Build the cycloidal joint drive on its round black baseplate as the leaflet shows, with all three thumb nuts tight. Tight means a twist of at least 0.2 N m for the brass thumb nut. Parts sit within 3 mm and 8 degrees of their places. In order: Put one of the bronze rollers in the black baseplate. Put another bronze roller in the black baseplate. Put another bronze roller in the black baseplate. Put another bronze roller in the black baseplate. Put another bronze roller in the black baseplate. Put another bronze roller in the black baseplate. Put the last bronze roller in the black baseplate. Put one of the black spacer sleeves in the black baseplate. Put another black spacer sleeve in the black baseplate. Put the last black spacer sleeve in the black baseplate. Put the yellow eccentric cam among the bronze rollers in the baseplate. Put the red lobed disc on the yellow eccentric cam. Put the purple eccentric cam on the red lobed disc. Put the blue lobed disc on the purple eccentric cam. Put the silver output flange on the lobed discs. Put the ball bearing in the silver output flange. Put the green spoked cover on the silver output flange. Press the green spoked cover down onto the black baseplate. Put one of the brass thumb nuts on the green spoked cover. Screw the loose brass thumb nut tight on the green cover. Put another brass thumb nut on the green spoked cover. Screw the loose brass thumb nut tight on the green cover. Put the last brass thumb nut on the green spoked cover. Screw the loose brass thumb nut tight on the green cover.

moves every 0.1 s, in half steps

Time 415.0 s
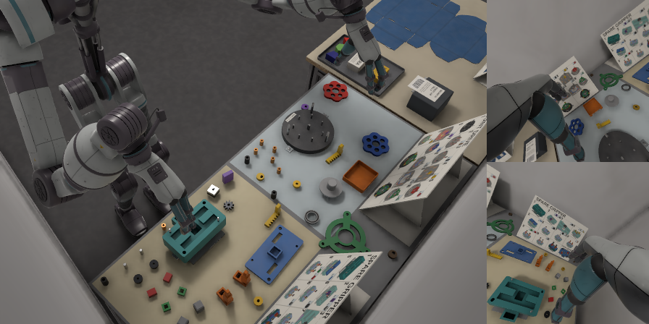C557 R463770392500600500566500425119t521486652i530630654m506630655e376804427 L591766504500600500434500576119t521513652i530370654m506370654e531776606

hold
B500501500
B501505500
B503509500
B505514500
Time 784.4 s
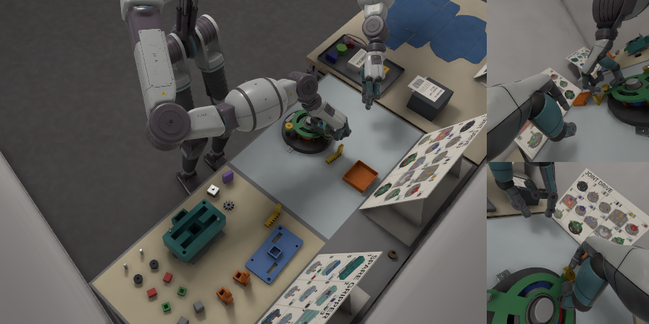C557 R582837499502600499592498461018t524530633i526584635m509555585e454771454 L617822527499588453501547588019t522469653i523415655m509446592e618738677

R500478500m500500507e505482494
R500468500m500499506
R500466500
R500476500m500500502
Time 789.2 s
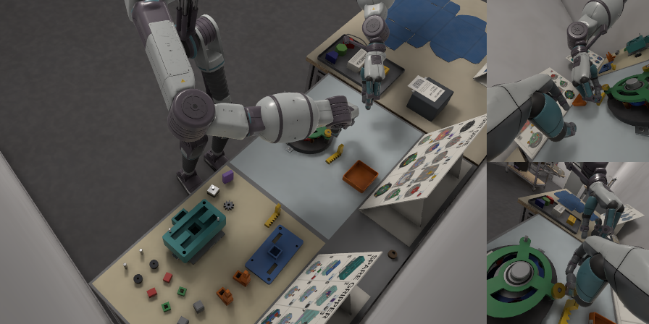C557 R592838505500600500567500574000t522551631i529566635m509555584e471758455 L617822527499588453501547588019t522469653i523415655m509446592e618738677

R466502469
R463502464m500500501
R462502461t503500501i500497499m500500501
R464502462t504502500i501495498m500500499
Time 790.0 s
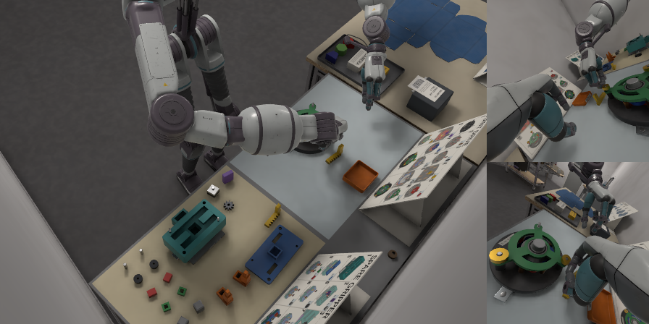C557 R581838490500600501568499573000t524551631i528566636m509555581e458758450 L617823526499588453501547588019t522469653i523415655m509446592e618738677

R500502487
R540500502
R565502534
R570502559t500501500i500497498m500501498e572502524
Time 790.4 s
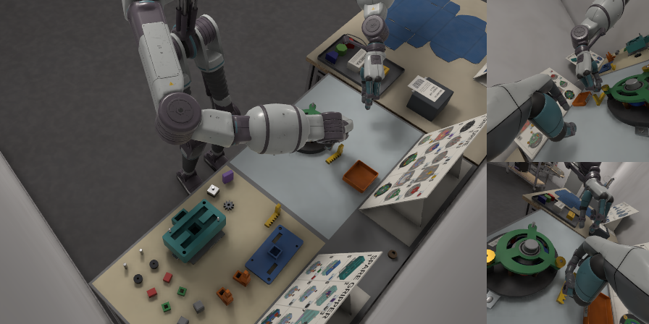C557 R588838493500600501567499574000t524550631i529565636m509556579e463759452 L617822527499588453501547588019t522469653i523415655m509446592e618737677

R556500570t500499501i500499499m500500501e563498521
R535498564m500499503e544496516
R506500549m500499505
R487500531m500499504
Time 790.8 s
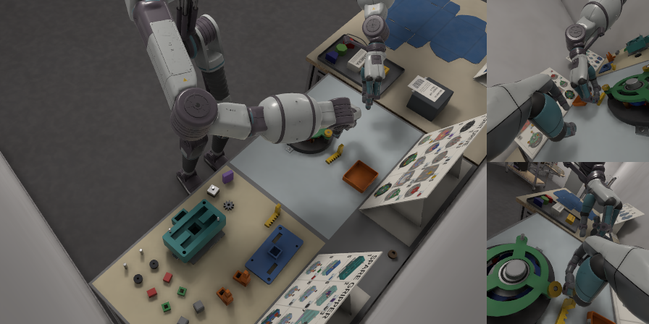C557 R594838505500600500567500574000t524549632i528566636m509555582e473759455 L617822527499588453501547588019t522469653i523415655m509446592e618738677

R475500505
R472502484m500500502
R468502470
R464504465
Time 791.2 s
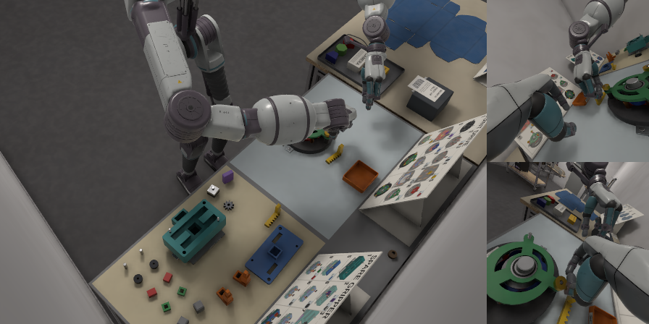C557 R589838501500600500567500575000t521551631i528566636m509555585e468758454 L617822527499588453501547588019t522469653i523415655m509446592e618738677

R464504459t503500500i501496497e460498485
R462502461t504501499i501495496m500500498e462496486
R460502464i501493496m500500496e459496487
R455504467t502502499i501490495e456498487
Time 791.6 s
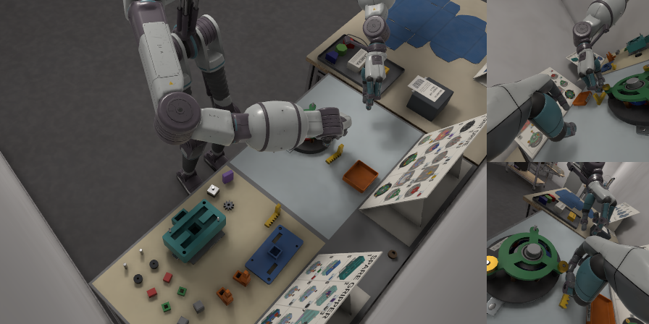C557 R584838493500600500568500574000t525551631i528568636m509555582e462757451 L618823527499588453501547588019t522469653i523415655m509446592e618738677

R456504468m500500497
R465500473t500502500m500501498
R477500484t500503500m500501498
Ri501494497
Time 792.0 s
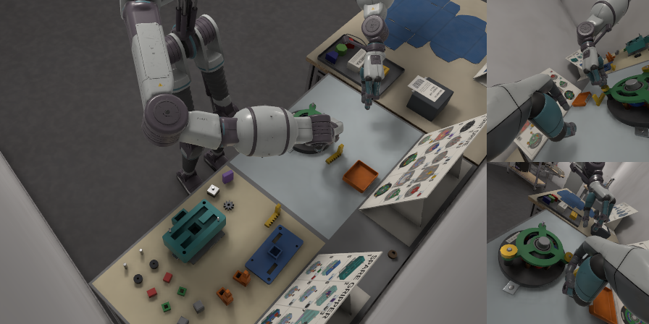C557 R577838488501600501567499574000t525551631i528566636m509556579e455758449 L616822527499588453502547588019t522469653i523415655m509446592e618738677

hold
hold
R524502502t500499501i500498499m500500499
R548502509i500499499m500499502
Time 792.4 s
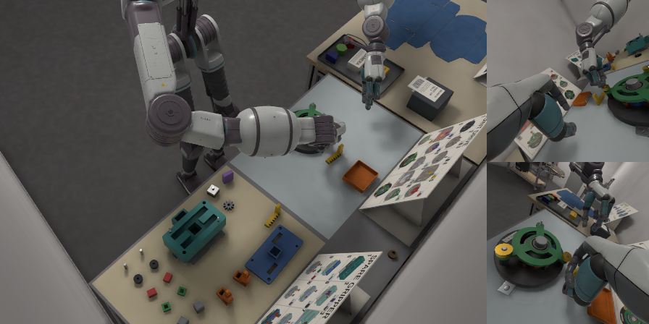C557 R581838488500600501567499574000t524550632i528566636m509556579e456758450 L617822527499588453501547588019t522469653i523415655m509446592e618738677

R564500536t500499500m500499504e567502520
R568500559m500499505e570498522
R556500570e563498521
R537500565m500500502e546500517
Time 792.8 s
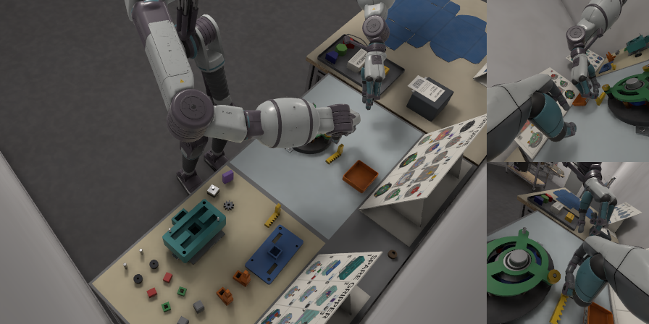C557 R593838500500600501567500574000t524549632i528566636m509555584e470758454 L617822527499588453501547588019t522469653i523415655m509446592e618737677

R509498549
R487498531m500500501
R475500505
R469502484
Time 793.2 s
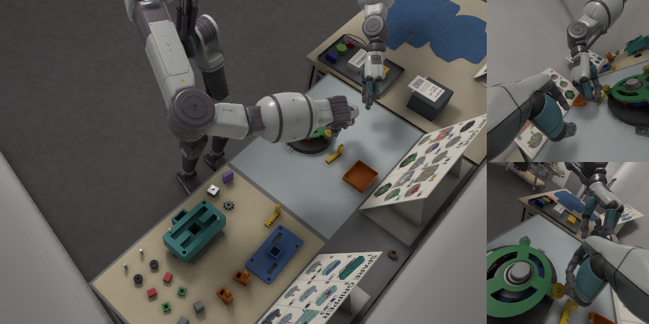C557 R592837505500600500567500574000t523551631i528566636m509555585e471758455 L617822527499588453501547588019t522469653i523415655m509446592e618738677

R468504470
R466506463
R464506459t503499501i501496498e462498486
R461506459t503501500i501494497m500500498e460496485
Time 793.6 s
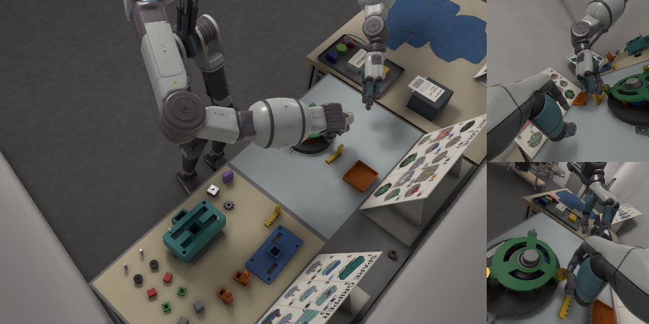C557 R586837497500600500567500574000t522551631i528568637m509555585e465758452 L617822527499588453501547588019t522469653i523415655m509446592e618738677

R460504464m500500497e459498487
R456506466i501491495m500500496e456502487
R458504470e461502491
R472502474t501502500m500501497e474500494
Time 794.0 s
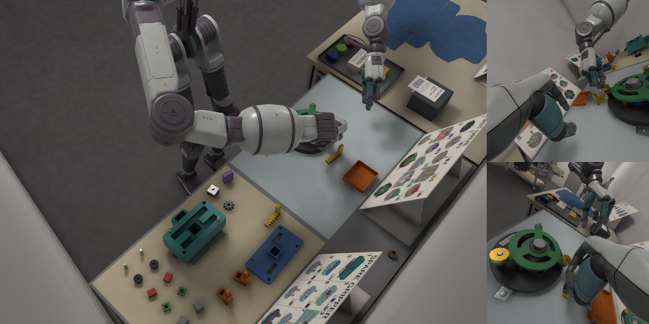C557 R580838489500600501568499573000t524551631i528566636m509555581e458757450 L617822526499588453501547588019t522469653i523415655m509446592e618738677

R503500487
R537502502i501494497
R564500533t501503499
R569502558t501501500i501496498m500501498e570502525
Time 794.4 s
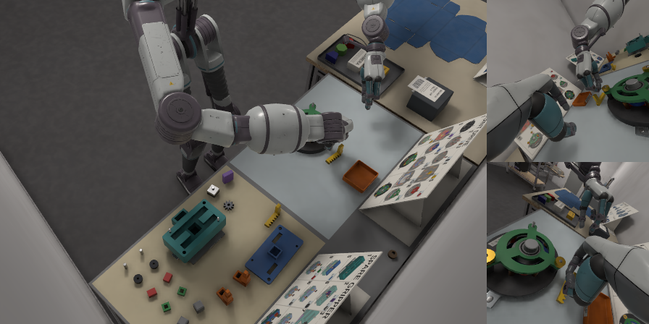C557 R588838493500600501567499574000t524550631i528565636m509556579e463759452 L617822527499588453501547588019t522469653i523415655m509446592e618737677

R556500570t500499501i500499499m500500501e563498521
R537498565i501499499m500499503e546496517
R507500550m500499505
R487500531t500499500m500499504
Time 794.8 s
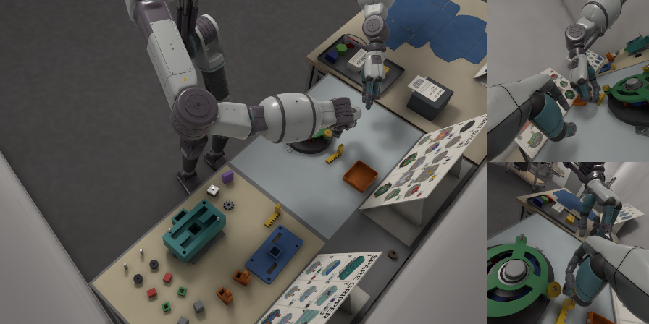C557 R594838505500600500567500574000t524549632i528566636m509555582e473758456 L617822527499588453501547588019t522469653i523415655m509446592e618738677

R475500505m500500503
R472502484m500500502
R466504469
R466504463
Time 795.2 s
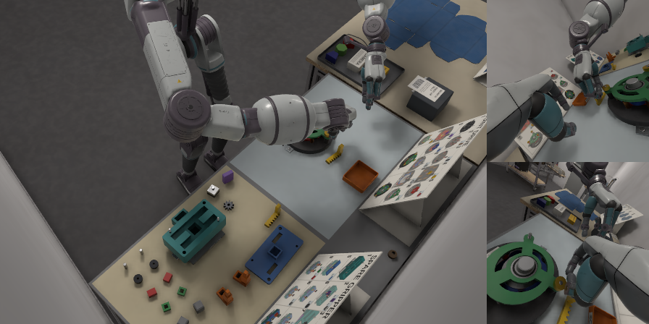C557 R589837501500600500567500574000t521551630i528566636m509555585e468758454 L617822527499588453501547588019t522469653i523415655m509446592e618738677

R464504459t503500501i500496498e463498485
R462506461t504501501i501494497m500500498e463496485
R461504462t504502500m500500497
R456504466i502490495m500500496
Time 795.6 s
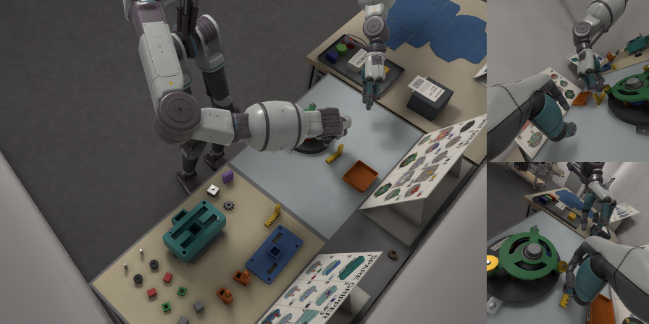C557 R584838493500600500568500574000t524551631i528567636m509555582e462757451 L617823527499588453501547588019t522469653i523415655m509446592e618738677

R456504471i501492496
R469502474t501502500i501492496m500501497
R500504487i501493496
R540502502
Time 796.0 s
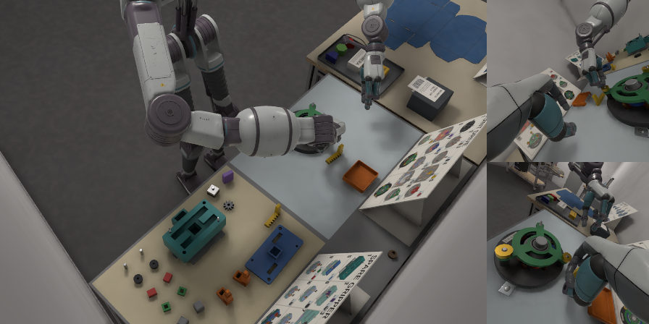C557 R580838489500600501567499574000t524550632i528565636m509556579e457758450 L616822527499588453502547588019t522469653i523415655m509446592e618738677

R565500534e565498518
R569502558t500501500i500497498m500500499e572496524
R556500570t500499501i500499499m500500501e562498523
R536498566m500499503e544500519
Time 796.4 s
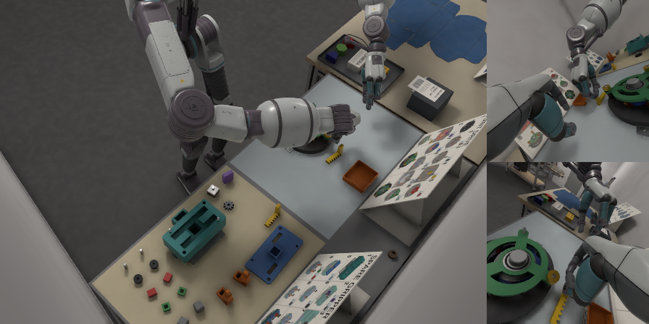C557 R594838500500600501567500574000t524550632i528566636m509556579e470758454 L617822527499588453501547588019t522469653i523415655m509446592e618738677

R509500549t500499500m500499505e518500507
R488500529m500499504e495500496
R475500505m500500503e478498489
R469502484e469500487
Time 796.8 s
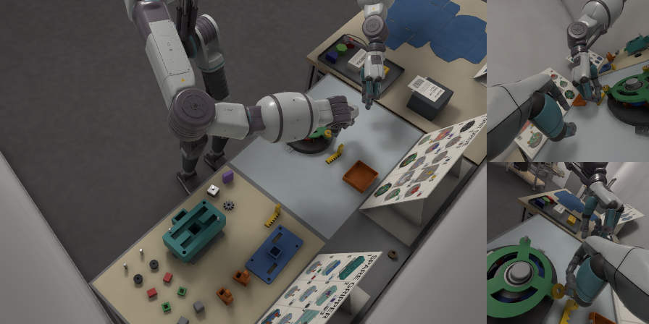C557 R592837505500600500567500574000t522550631i528566636m509555584e471758454 L617822527499588453501547588019t522469653i523415655m509446592e618738677

R466502469m500500501e463500488
R469504466m500500501e465504489
R477506475t502500501i501496498e475504492
Rt503501500i502495497m500500498e488504495
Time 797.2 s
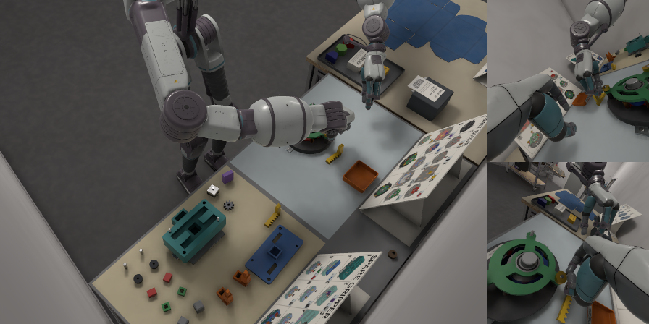C557 R588837499500600500567499574000t521552630i528566636m509555585e466757452 L617822527499588453501547588019t522469653i523415655m509446592e618738677

Rm500500496
Ri501495497
R490508497m500501497
R480508483t503500501m500501498
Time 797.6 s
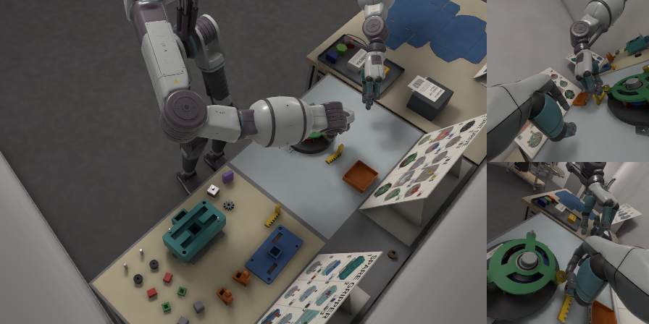C557 R588837499500600501567500574000t522552630i529566635m509555581e466757452 L617822527499588453501547588019t522469653i523415655m509446592e618738677

R469508469m500501498
R458508462i501494497
R454510461
R454512461t501501500i502487494
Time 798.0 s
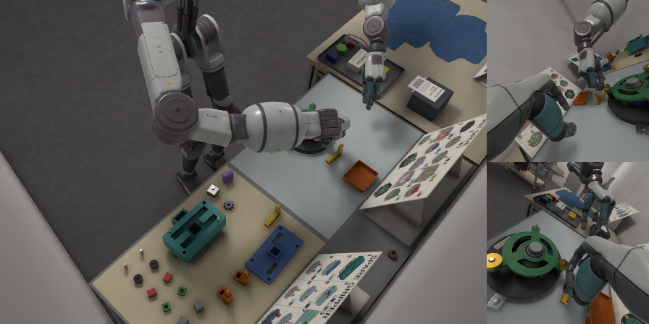C557 R582838491500600501568499573000t525552631i528569637m509556579e460757450 L618823527499588453501547588019t522469653i523415655m509446592e618738677

R466506469t500501500i501490495e472498492
R496504483
R537498502
R565500534t501503499i501494497
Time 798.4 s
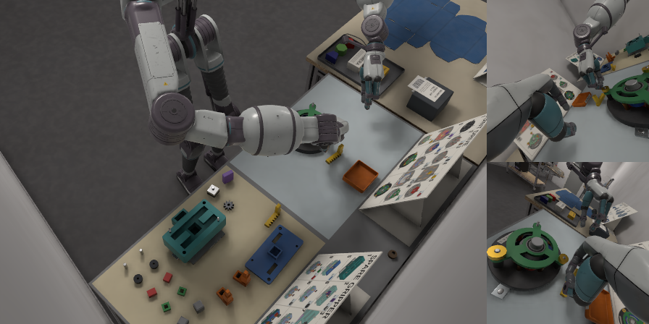C557 R584838489500600501567499574000t524550631i528565635m509556579e459758451 L616822527499588453502547588019t522469653i523415655m509446592e618737677

R570504559e572502524
R556502570t500501500i501496498m500500498e564498523
R535498564t500499501i500499499m500500501e546496517
R509498549m500499503
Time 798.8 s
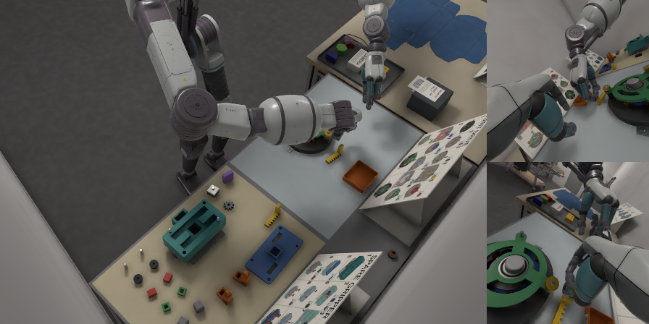C557 R595838503500600500567500574000t524550632i528566636m509556579e472758455 L617822527499588453501547588019t522469653i523415655m509446592e618737677

R486502532m500499505
R474502507m500499504
R472502484m500499503
R469504469t501498501m500500502
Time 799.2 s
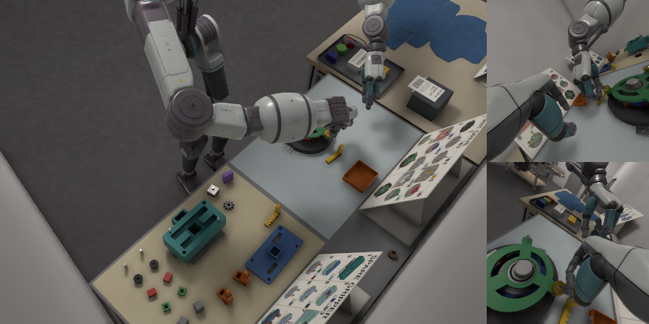C557 R590837503500600500567500574000t523551631i527567636m509554584e470757454 L617822527499588453501547588019t522469653i523415655m509446592e618738677

R467506462
R465508458t501499501i501496498e463500485
R464510456t502500500i502494497m500500498e462498486
R459512458m500500497e459502487
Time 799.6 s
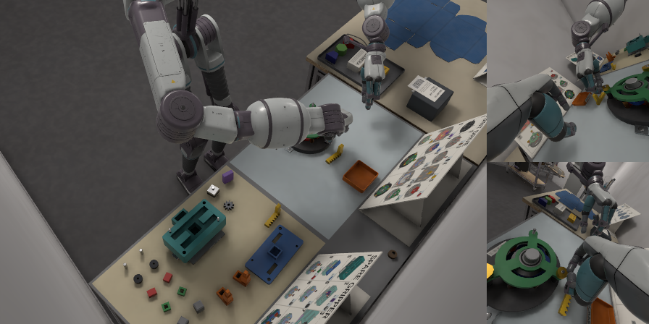C557 R585837496500600500567499574000t523553630i528572638m509555583e464757451 L617823527499588453501547588019t522469653i523415655m509446592e618738677

R455510460i502489495m500500496e455502488
R454506464i502488494e459502489
R466500472t500501501i501492496m500501498
R497502485m500501498
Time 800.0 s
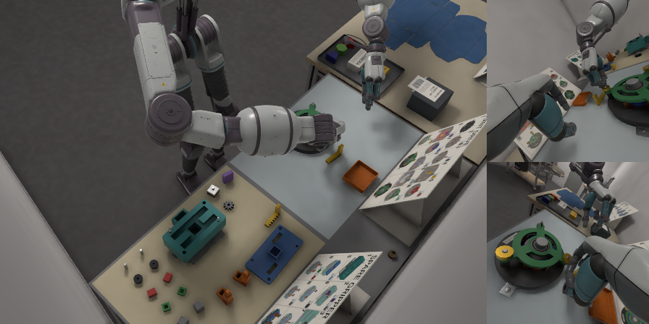C557 R578838488500600501568499574000t524551631i529566636m509555580e456757449 L617822526499588453502547588019t522469653i523415655m509446592e618738677

R541500501
R568500534
R570504559t501503499i501494496e572500524
R556502570t500501500i500496498m500500499e563496521
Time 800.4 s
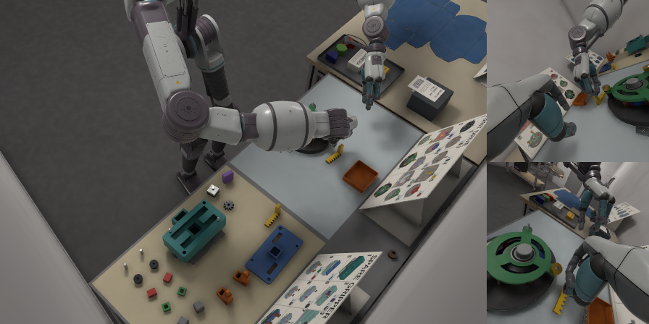C557 R592839497500600501567500574000t524551631i528566636m509556579e467758453 L617823527499588453501547588019t522469653i523415655m509446592e618738677

R535496564t500499501i500498499m500500501e546496517
R506498549t500498501m500499503e518500507
R487500531m500499505e495500496
R475502505m500499504e479500490
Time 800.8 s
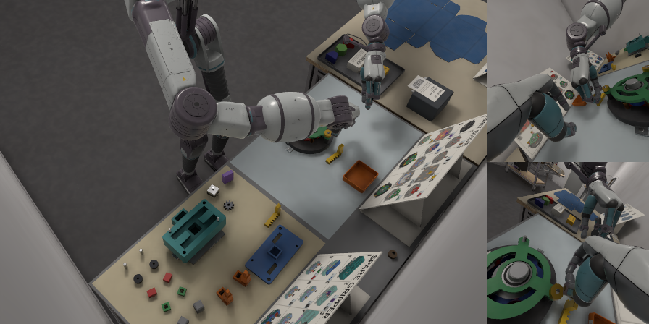C557 R593838505500600500567500574000t524549632i528566636m509555581e473757455 L617822527499588453501547588019t522469653i523415655m509446592e618738677

R472502484m500500503e471500488
R469502469e465500486
R467506462i500498498m500500501e463504488
R465506458t502499500i501496497e462504486
